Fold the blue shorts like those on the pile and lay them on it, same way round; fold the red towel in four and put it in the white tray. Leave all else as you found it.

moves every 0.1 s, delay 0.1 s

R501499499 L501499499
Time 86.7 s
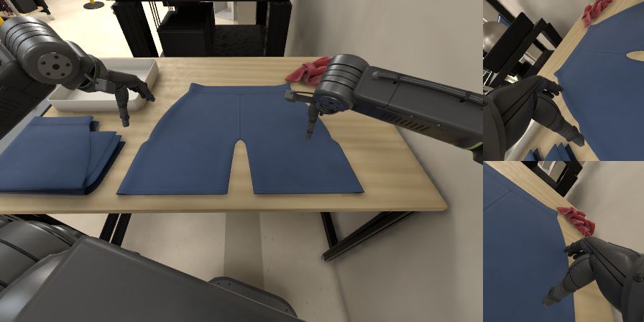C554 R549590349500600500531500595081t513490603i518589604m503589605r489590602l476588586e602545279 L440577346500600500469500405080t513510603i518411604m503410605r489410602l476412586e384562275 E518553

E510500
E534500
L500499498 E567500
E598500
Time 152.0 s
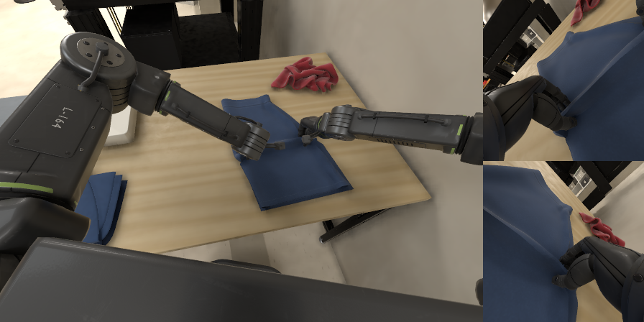C559 R554631354500600500477500597013t512520605i518546607m503544606r489539603l477540592e609553285 L506631342500600500520500402019t513484605i518453607m504452606r490457602l476425591e446548320 E508558

Rt501507499i500496499m500498499 Li499508498m500507499r500504500
Rt502521495i499491496m501496497 Lm500506500
Rt503534487i498485493m501493495 Lm500506500
R499502499t505540480i498481489m501491494 Lt500488498i499504498m500503498l501502501
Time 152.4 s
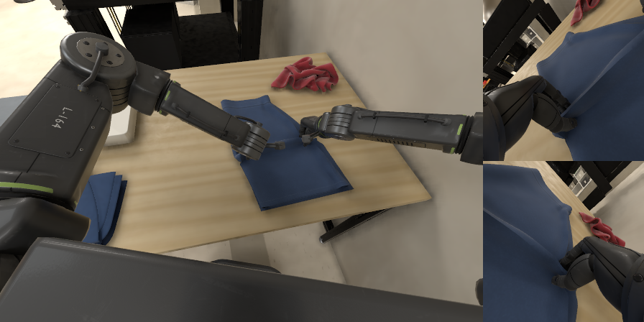C559 R554631354500600500477500597007t513522605i518541605m503541605r489538603l477540592e609553285 L506631342500600500520500402015t513486605i518459605m503457606r490461603l476425591e446548319 E508558

Rt505537481i498481490 Lt502474494i499511495m501506496
Ri498480489 Lt504463486i498517491m501508494l500503501
Rt505536481m501489494 Lt504464485i499518490m501509495l500501500
Rt505536481 Lt504466485i499519489m502509495
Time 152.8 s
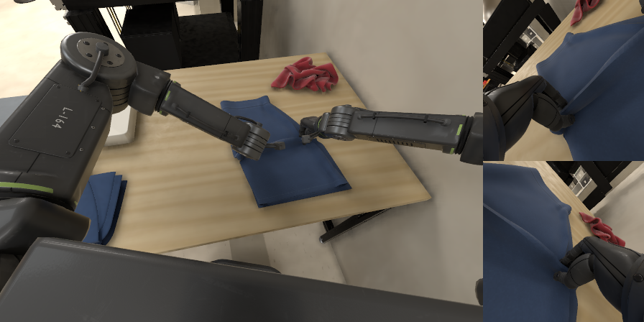C559 R554631354500600500477500597003t513527604i518541605m503542605r489539603l477540592e608553285 L506631342500600500520500402005t513478604i516461604m503460604r490461602l477427592e446548319 E508558

Lt504466485m502510496
Ri498479489 Lm501510495l500501500
Rm501488494 L499503500t504465484m502511495
Rt505537481 Lt504464483
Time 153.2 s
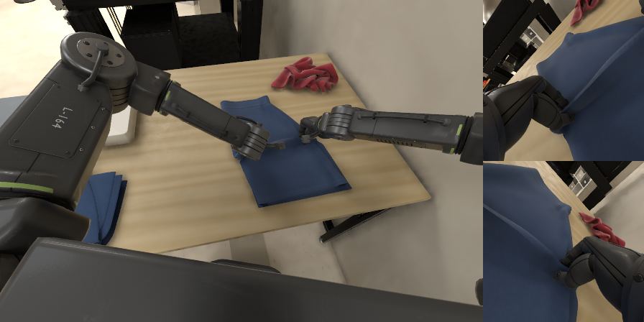C559 R554631354500600500477500597002t513527604i517541605m503542605r489539603l477540592e608553285 L506631342500600500520500402004t513478604i518462604m503461605r490461603l477428592e446548320 E508558

hold
Ri497479488
hold
Rm500487493
hold
R499501500 L499502500
hold
L499501500
Rt505538480
R500500499
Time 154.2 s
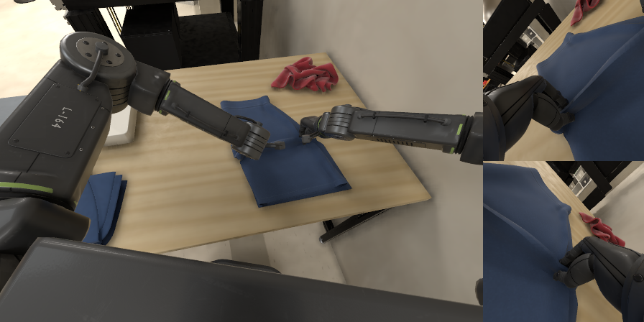C559 R554631354500600500477500597002t513527604i518541605m504541606r489539603l477540592e608553285 L506630342500600500520500402003t513478604i518462604m504461605r490461603l477428592e446548319 E508558

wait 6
R499498499 L500498499501500500500e503495501
R499494499501500500500 L500494499e505491501
R499489499 L500489499502500500500t504464483e505485500
R499484499502500501500 L500485499502500500500e504481500
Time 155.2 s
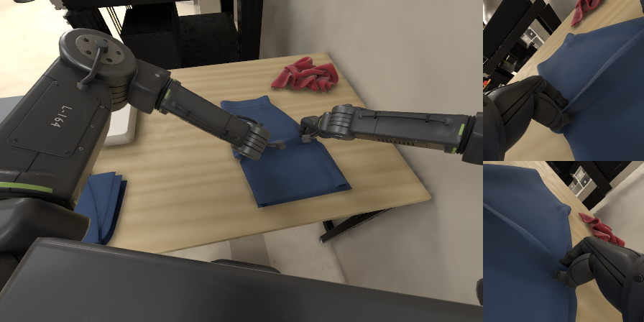C559 R554630353500600501477499597002t513527605i518541605m504542606r489539603l477540592e609552284 L506630341500600501520501402003t513477604i518461604m504461606r490461603l477428592e447546319 E508558

R499482499502500501500 L499483499503500501500e506480499
R499482498503500501500 L499482499e504482499
R500482499 L500482499502500501500e506480498
R500481499503500500500 L500481499502500500500e505480498
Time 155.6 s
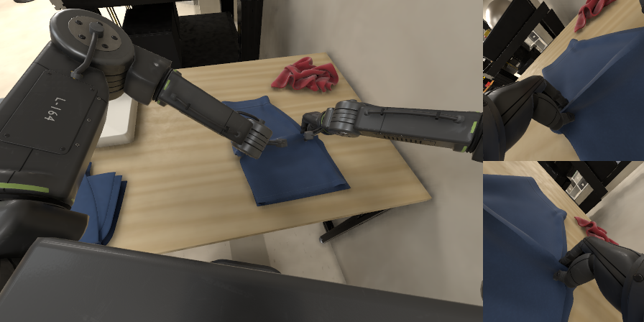C559 R554625353499600503477497597002t513527605i518541605m504542606r489539603l477540592e611550283 L506625341499600503520504402003t513477604i518461604m504461606r490461603l477428592e448540319 E508558

R499482499 L500482498503500500500e504481498
R499482498502500500500 L499482498e505480497
R499483499502500501500 L499483499502500501500e505482497
R499485499502500501500 L499485499502500501500e507481496
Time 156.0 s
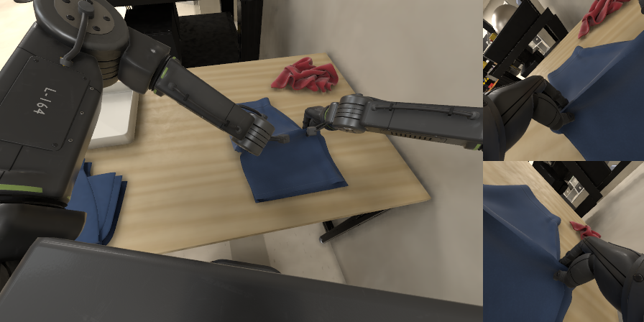C559 R554618353499600506477494597002t513527605i518541605m504542606r489539603l477540592e612547281 L506618341499600507520507402003t513477604i518461604m504461606r490461603l477428592e450532318 E508558

R499487499 L500488499
R499490499501500500500 L500490499
R499494499 L499494499501500500500
R499497499
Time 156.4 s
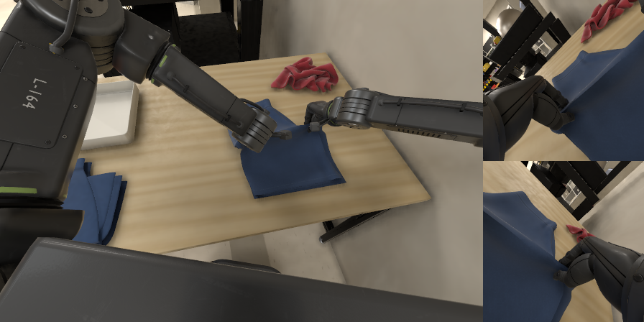C559 R554614353498600508477492597002t513527605i518541605m504542606r489539603l477540592e613545280 L506614341498600508520508402003t513477604i518461604m504461606r490461603l477428592e451528317 E508558

hold
hold
hold
R499492498503501500500 L499492500502501500500
R499483498505502501500 L499483502505503500500
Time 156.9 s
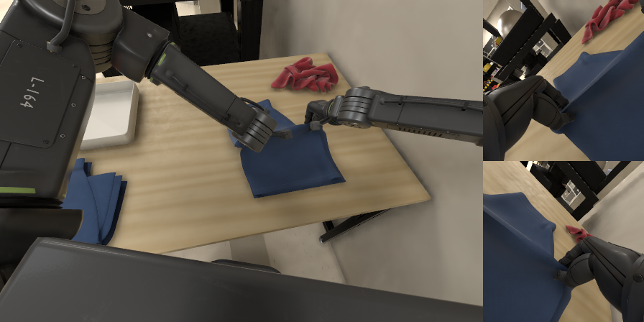C559 R554614353498600508477492597002t513527604i518541605m504542606r489539603l477540592e613545280 L506614341498600509520509402003t513477604i518461604m504461606r490461603l477428592e451528317 E508558

R499473499509503501500 L498473505508504500500e497480494
R499466499511505502500 L497467508510505501500e502469490
R498464500512506502500 L496464510511506501500e501467488
R498464501512506502500 L495465512512506501500e497472489
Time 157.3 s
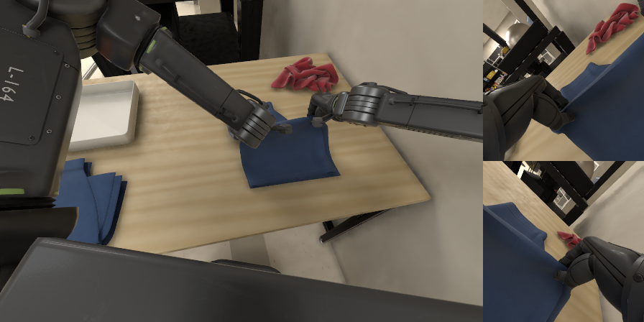C559 R554605353497598518482482597002t513527604i518541605m504542606r489539603l477540592e616544277 L506605344498598518515518403003t513477604i518461604m504461606r490461603l477428592e450521315 E508558

R497467502512506502500 L495467514512506501500e493478490
R497469503512507501500 L494469516512507501500
R496471504512508500500 L494470517512508501500
R495472505511509500500 L494472519511509500500
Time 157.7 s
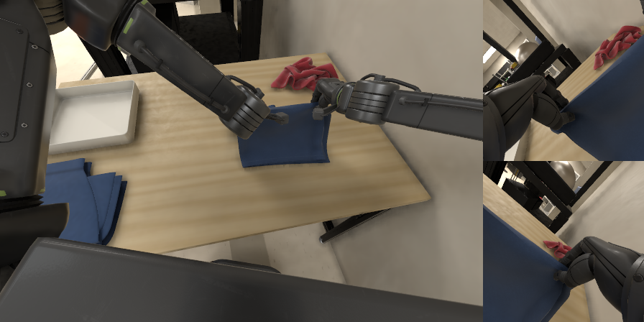C559 R553593355497595532490468594002t513528604i518542605m504542607r489539603l477540592e617543275 L504594350498595532507532406003t514476604i518460605m504460606r490461603l477428592e448512311 E508558

R494474506511509500500i496478488 L494474521511509499500e478496496
R493475508511509500500 L493475523511509499500
R492476509511509500500 L493476524511509499500
R492477510511509500500e487496515 L493477525511509499500e475505498
